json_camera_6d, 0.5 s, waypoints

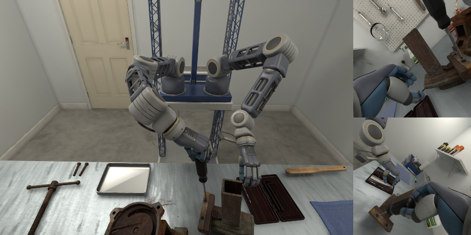R 69 119 529, 19 82 54, 94 1 -34, 14, tips 14 21 104, 13 58 105, 5 38 53, -9 36 47. L 235 216 631, -8 98 17, -8 -17 98, 30, tips 13 -18 105, 18 -61 105, 3 -60 105, -10 -61 102. Camera 667, 0 -82 -57
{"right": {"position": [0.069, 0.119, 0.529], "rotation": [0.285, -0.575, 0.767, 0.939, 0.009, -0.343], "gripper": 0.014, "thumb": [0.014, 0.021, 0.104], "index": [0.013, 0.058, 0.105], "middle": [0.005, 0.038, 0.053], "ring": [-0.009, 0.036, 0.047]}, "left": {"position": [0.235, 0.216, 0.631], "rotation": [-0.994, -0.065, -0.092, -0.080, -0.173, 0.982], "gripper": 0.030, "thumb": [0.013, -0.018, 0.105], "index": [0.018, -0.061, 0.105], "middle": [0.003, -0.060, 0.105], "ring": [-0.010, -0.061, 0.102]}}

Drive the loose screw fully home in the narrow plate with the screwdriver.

{"right": {"position": [0.069, 0.128, 0.535], "rotation": [0.302, -0.573, 0.762, 0.934, 0.019, -0.356], "gripper": 0.000, "thumb": [0.017, 0.054, 0.090], "index": [0.018, 0.024, 0.089], "middle": [0.005, 0.038, 0.053], "ring": [-0.009, 0.036, 0.047]}, "left": {"position": [0.235, 0.217, 0.631], "rotation": [-0.994, -0.065, -0.092, -0.079, -0.173, 0.982], "gripper": 0.030, "thumb": [0.013, -0.018, 0.104], "index": [0.018, -0.061, 0.105], "middle": [0.004, -0.060, 0.105], "ring": [-0.010, -0.062, 0.102]}}
